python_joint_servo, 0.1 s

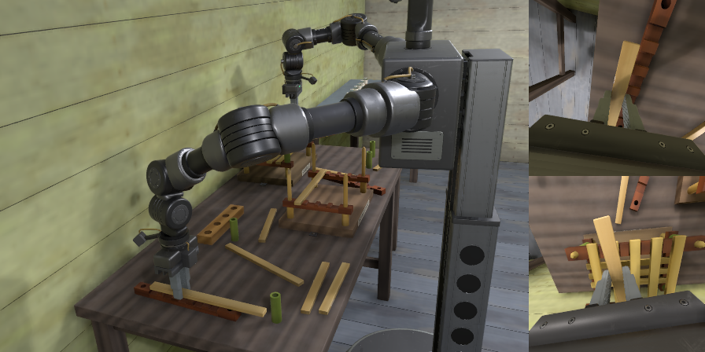R joints 119 59 -127 86 -80 15 113, 500 -540 244, 0 0 -100, -1 100 0, 21. L joints 93 45 -124 73 -60 10 -69, 562 471 71, 0 1 -100, -15 -99 -1, 21. Torso joints 763. Base. Camera 91 1308 715, 27 -89 -37, -96 -27 -6
right.servo_j([2.085, 1.036, -2.214, 1.500, -1.401, 0.264, 1.965])
right.gripper.move(0.021)
left.servo_j([1.617, 0.793, -2.157, 1.270, -1.049, 0.182, -1.209])
left.gripper.move(0.021)
torso.move(0.763)
base.move(0.000, 0.000, 0.000)

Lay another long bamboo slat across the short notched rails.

right.servo_j([2.085, 1.036, -2.214, 1.498, -1.400, 0.263, 1.964])
right.gripper.move(0.000)
left.servo_j([1.679, 0.798, -2.114, 1.419, -1.127, 0.142, -1.095])
left.gripper.move(0.000)
